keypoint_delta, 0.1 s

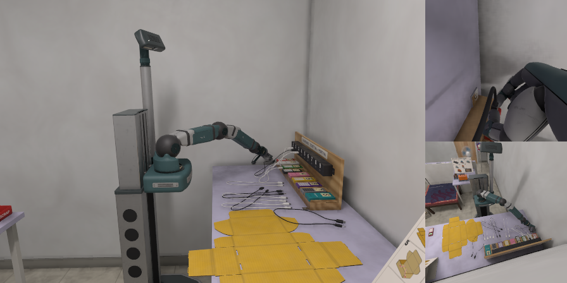R 403 540 1907, 79 61 6, -1 -7 100, 1, tips 17 35 106, 19 56 107, 7 46 63. Base. Camera 580, -1 20 98, 100 3 0

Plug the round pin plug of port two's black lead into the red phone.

R504500500500500505500501496t501508496i501492495m500500500
